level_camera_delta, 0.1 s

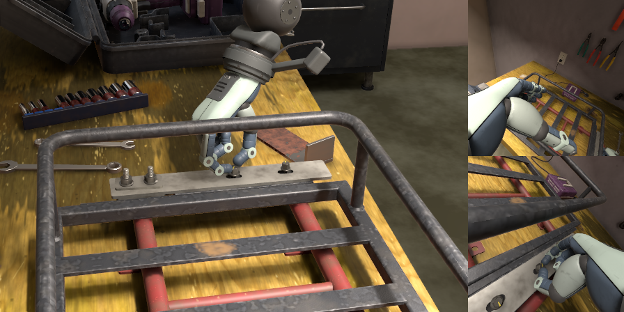R 11 491 807, 19 97 -15, -84 8 -53, 0, tips 12 29 90, 16 47 93, 6 37 55, -8 36 49. L 242 119 584, -71 53 46, 44 -17 88, 81, tips 13 10 103, 18 -89 104, 3 -89 105, -11 -90 102. Camera 1470, 1 50 86, 100 -2 0

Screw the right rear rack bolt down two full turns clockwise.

R502501501500520499499t507519488i505480484m500500501r500500500 L500500500
